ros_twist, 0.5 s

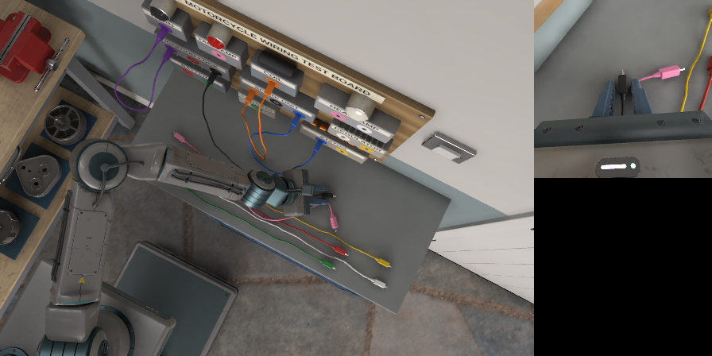R 609 -315 18, 35 -67 -66, -88 -48 2, 23. Base. Camera 398 -256 1335, 14 7 -99, 45 -89 0

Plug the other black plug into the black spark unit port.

twist: {linear: {x: -0.003, y: 0.017, z: -0.006}, angular: {x: 0.00, y: 0.00, z: 0.00}}
gripper: {position: 0.023}
cmd_vel: {linear: {x: 0.000, y: 0.000}, angular: {z: 0.000}}
